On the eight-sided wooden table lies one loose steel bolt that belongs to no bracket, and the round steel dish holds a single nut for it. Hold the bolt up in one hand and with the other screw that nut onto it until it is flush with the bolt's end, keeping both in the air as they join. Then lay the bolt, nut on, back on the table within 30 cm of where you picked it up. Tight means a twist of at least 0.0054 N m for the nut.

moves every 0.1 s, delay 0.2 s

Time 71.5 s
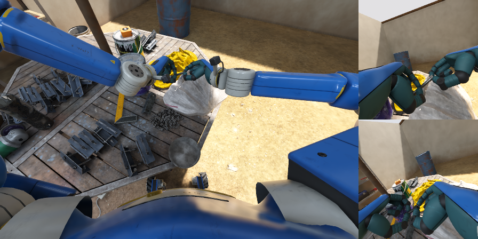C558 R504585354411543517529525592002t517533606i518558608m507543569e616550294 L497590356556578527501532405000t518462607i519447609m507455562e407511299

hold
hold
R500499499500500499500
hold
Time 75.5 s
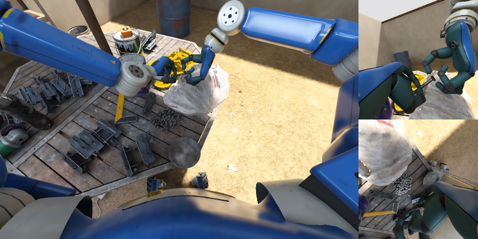C558 R504585353412544516528578444012t518528606i517566607m507543573e602540308 L497590356556578527501532405000t518463607i519447609m507455562e407511299

hold
hold
R500499499517491497500
R501500499535483494500
R501500499547477492500
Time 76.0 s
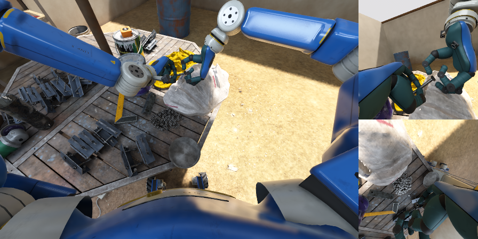C558 R504585353412544516529578444010t518529606i518565608m506543574e602540308 L497590356556578527501532405000t518463607i519447609m507455562e407511299

R501500499548477491500
R501500500548477491500e512491488
R501500501547477492500
R501500501547477492500
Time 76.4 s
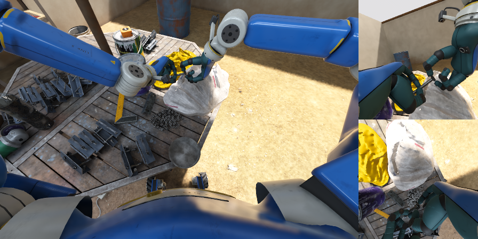C558 R504586353412544516546587516010t518529606i518565608m506543574e607536303 L497590356556578527501532405000t518463607i519447609m507455562e407511299

R501500501547477492500
R501500501547477492500
R501499501545478492500e516530486
R500499500531485495500
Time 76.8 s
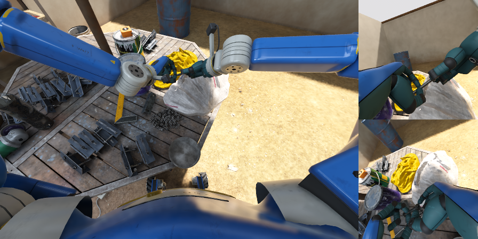C558 R504586354412544516542559569010t518529606i518565608m506543574e611537299 L497590356556578527501532405000t518463607i519447609m507455562e407511299

hold
R500498500
R499498500501501500500
hold
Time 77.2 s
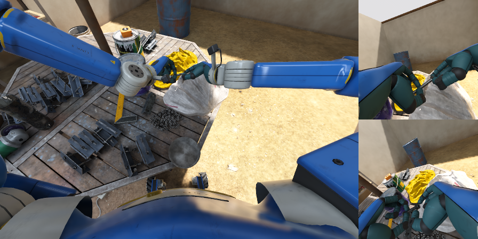C558 R504586354411544516530529591010t518529606i518565608m506543574e615545295 L497590356556578527501532405000t518463607i519447609m507455562e407511299

hold
R500498499
R500498499t500504500i500495500
R501498500
Rt500504500i500495500
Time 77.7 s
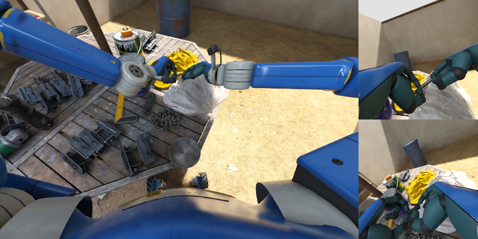C558 R504586354412544516531529591010t518529606i518565608m506543574e615546295 L497590356556578527501532405000t518463607i519447609m507455562e407511299

Ri501495500
Rt500502500i501495500
Rt500498500i501494500
Rt500499499i500499498
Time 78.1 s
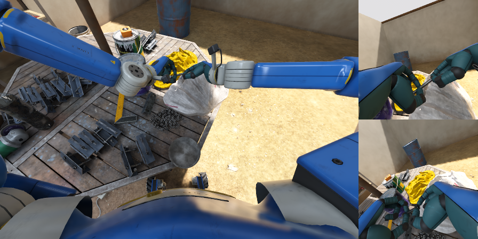C558 R505586354412544517531529591003t518533607i519558609m506543574e616545295 L497590356556578527501532405000t518463607i519447609m507455562e407511299

R499498499498501500500t500502498i500498497m500500498
R499498499486506502500t500504498i500499498m501500497
R499498498473513505500t500504499i500497499
R499498498465517506500m500500497
